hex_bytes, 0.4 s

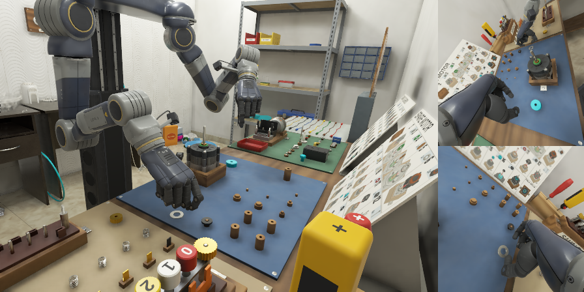R -71 306 481, 2 100 3, 85 0 -53, 25, tips 16 19 107, 16 75 108, 6 44 74, -10 40 66, -21 39 60. L 84 179 802, -1 100 0, -4 0 100, 12, tips 15 -28 124, 15 -66 125, 7 -43 74, -10 -40 66, -21 -39 59. Base. Camera 332, 2 32 95, 100 -6 0

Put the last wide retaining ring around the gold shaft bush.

7FD8008387FF80682FBCE8008008008008008008008008008008008008008008007FD804801800800800DE9800800800800800800800800800800800800800800800800800800
